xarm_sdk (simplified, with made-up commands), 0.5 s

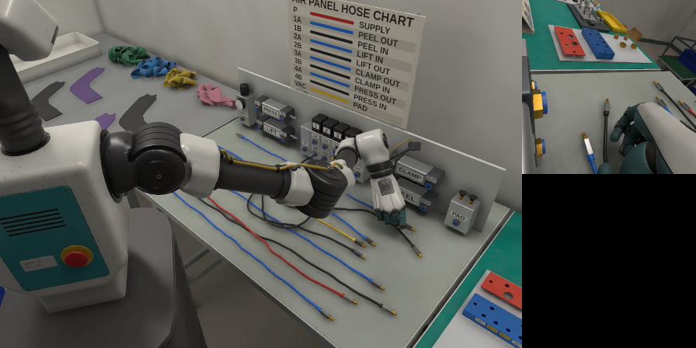R 138 -741 26, -5 -25 -97, -98 19 0, 17, tips 17 25 106, 17 70 108, 7 44 75, -10 40 66, -21 39 59. Base. Camera -573 -279 854, 77 -11 -63, -19 -98 -7
arm.set_servo_cartesian([138.2, -740.5, 26.4, -180.0, -15.0, -100.7])
arm.set_gripper_position(152)
arm.move_thumb(17.4, 24.6, 106.4)
arm.move_index(17.0, 69.7, 107.8)
arm.move_middle(6.6, 43.8, 74.5)
arm.move_ring(-9.8, 40.2, 66.1)
arm.move_little(-21.3, 39.3, 59.2)
base.move(0.0, 0.0, 0.0)

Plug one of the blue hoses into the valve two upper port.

arm.set_servo_cartesian([135.3, -741.1, 24.5, -180.1, -15.4, -101.9])
arm.set_gripper_position(153)
arm.move_thumb(17.4, 24.5, 106.3)
arm.move_index(17.3, 70.2, 107.2)
arm.move_middle(6.6, 43.8, 74.6)
arm.move_ring(-9.9, 39.8, 65.8)
arm.move_little(-20.5, 39.3, 59.1)
base.move(0.1, -0.1, 0.0)
